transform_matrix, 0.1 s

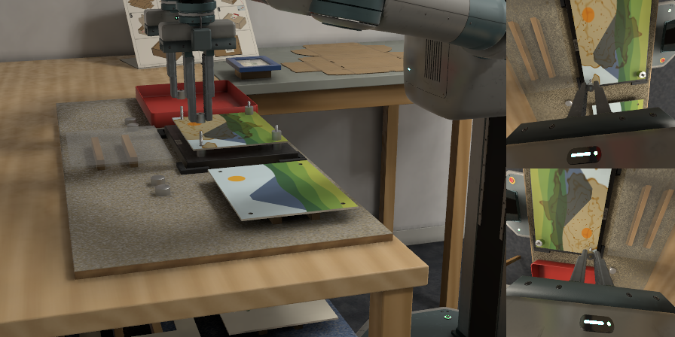R 627 -95 109, 0 0 -100, 100 0 0, 17. L 627 108 109, 0 0 -100, -100 0 0, 17. Base. Camera 882 1459 452, -24 -92 -31, -97 26 -1
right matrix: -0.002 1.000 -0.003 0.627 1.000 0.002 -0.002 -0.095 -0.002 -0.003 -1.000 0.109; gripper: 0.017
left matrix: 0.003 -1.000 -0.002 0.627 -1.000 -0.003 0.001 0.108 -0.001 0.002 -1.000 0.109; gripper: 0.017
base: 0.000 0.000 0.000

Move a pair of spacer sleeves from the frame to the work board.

right matrix: -0.002 1.000 -0.003 0.646 1.000 0.002 -0.003 -0.112 -0.003 -0.004 -1.000 0.114; gripper: 0.013
left matrix: 0.004 -1.000 -0.003 0.645 -1.000 -0.004 0.002 0.126 -0.002 0.003 -1.000 0.114; gripper: 0.013
